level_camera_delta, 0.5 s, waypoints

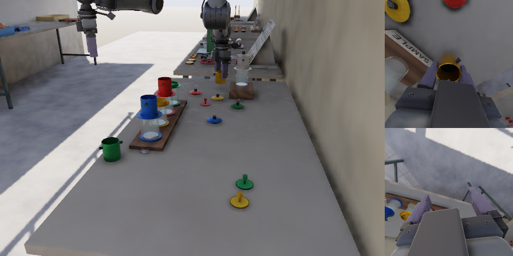R -393 228 1248, 0 100 0, -36 0 93, 94. L 142 396 1537, 0 100 0, -46 0 89, 52. Base. Camera 469, 0 41 91, 100 0 0

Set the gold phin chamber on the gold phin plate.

R500500500 L457446478500489500493 B500500500
